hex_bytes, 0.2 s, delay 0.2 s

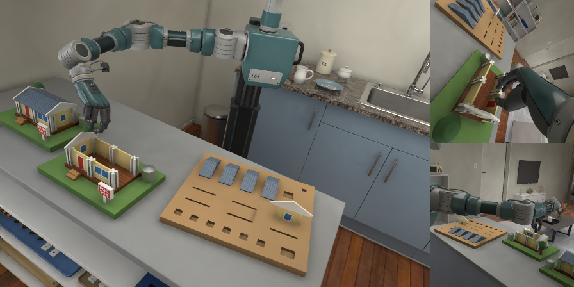R -296 515 832, -9 97 -23, 84 -5 -54, 18, tips 15 30 125, 24 63 125, 6 64 125, -10 41 66, -21 39 59. Base. Camera 1538, 8 53 85, 99 -15 0

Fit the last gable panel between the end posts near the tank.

90DA367F583182D94DCEE800800800800800800800800800800800800800800800800800800
